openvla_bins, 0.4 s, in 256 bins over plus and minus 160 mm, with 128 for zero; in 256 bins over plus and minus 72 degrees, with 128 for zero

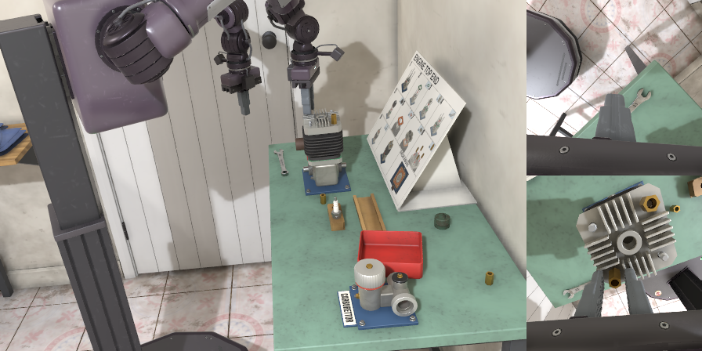R 119 -178 1478, 11 88 47, -30 48 -82, 23. L -53 -192 1667, 11 88 47, 78 -37 51, 0. Base. Camera 755, -11 -88 -47

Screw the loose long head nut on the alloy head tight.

128 128 128 129 140 134 0 128 128 128 128 128 128 1 128 128 128
